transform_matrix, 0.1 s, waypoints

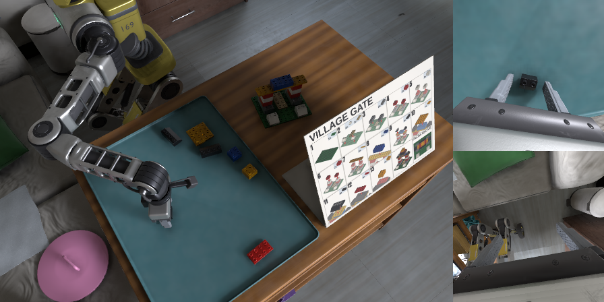R 281 -370 887, 0 0 -100, 0 -100 0, 110. L 129 657 805, 0 0 -100, 50 87 0, 62. Base. Camera 163 1066 1735, -25 -44 -86, -83 55 -4
right matrix: 1.000 0.000 0.000 0.281 0.000 -1.000 0.000 -0.370 0.000 0.000 -1.000 0.887; gripper: 0.110
left matrix: -0.866 0.500 0.004 0.129 0.500 0.866 -0.001 0.657 -0.004 0.001 -1.000 0.805; gripper: 0.062
base: 0.000 0.000 0.000

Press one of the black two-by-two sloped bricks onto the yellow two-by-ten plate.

right matrix: 1.000 0.000 -0.001 0.281 0.000 -1.000 -0.001 -0.371 -0.001 0.001 -1.000 0.887
left matrix: -0.866 0.500 -0.003 0.129 0.500 0.866 0.005 0.657 0.005 0.003 -1.000 0.801
